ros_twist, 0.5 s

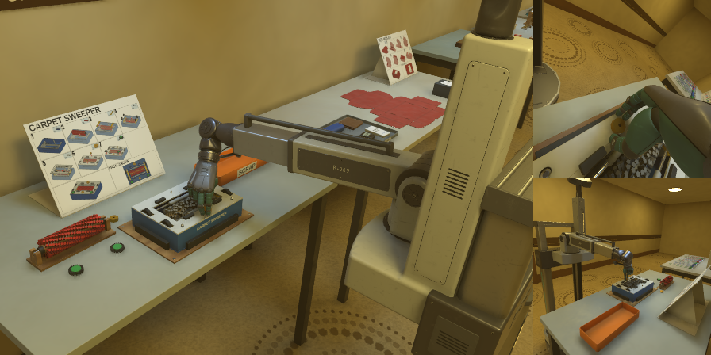R 626 139 83, -1 0 -100, -49 87 0, 33, tips 15 23 122, 24 70 123, 7 72 123, -8 28 68, -17 31 61. Base. Camera -285 1101 912, 52 -71 -48, -78 -62 8

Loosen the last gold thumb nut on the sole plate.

twist: {linear: {x: 0.000, y: 0.000, z: 0.005}, angular: {x: 0.00, y: 0.00, z: -0.88}}
gripper: {position: 0.033}
thumb: {thumb_x: 0.001, thumb_y: 0.002, thumb_z: 0.000}
index: {index_x: 0.000, index_y: 0.000, index_z: 0.000}
middle: {middle_x: -0.002, middle_y: -0.002, middle_z: 0.000}
ring: {ring_x: -0.002, ring_y: 0.003, ring_z: 0.012}
little: {little_x: -0.001, little_y: 0.002, little_z: 0.010}
cmd_vel: {linear: {x: 0.000, y: 0.000}, angular: {z: 0.000}}
